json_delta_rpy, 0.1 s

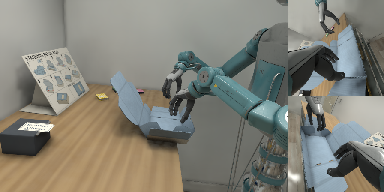R 477 -153 113, -7 21 -98, 78 63 8, 47, tips 15 16 124, 21 78 125, 4 77 126. L 472 81 103, 20 4 -98, -45 89 -5, 47, tips 15 -16 124, 21 -78 125, 4 -77 125. Base. Camera 601 870 439, 2 -95 -32, -100 -5 8

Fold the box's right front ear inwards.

{"right": {"position": {"x": -1.1, "y": -9.3, "z": 0.7}, "rotation": {"roll": 1.6, "pitch": 1.4, "yaw": -2.7}}, "left": {"position": {"x": 7.4, "y": -7.1, "z": -16.4}, "rotation": {"roll": 0.5, "pitch": -0.3, "yaw": -3.2}}}
